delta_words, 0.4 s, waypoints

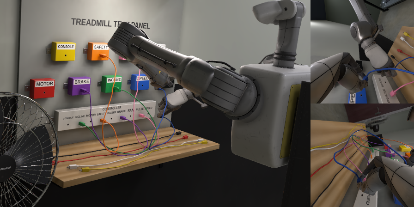R 74 474 1989, -50 72 48, -69 0 -72, 0, tips 17 40 134, 19 63 135, 7 48 68, -11 46 60. L 51 337 1950, -41 71 58, -68 19 -71, 2, tips 16 -36 134, 18 -58 135, 7 -49 68, -11 -47 60. Base. Camera 588, 2 21 98, 100 -10 0

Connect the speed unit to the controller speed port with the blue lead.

R left 8 down 4 away 8 tipaway 0t501511496i500488495m500499500r500499501 L left 14 away 12 tipaway 0 close 2t504472489i505528486m500501500r500500501
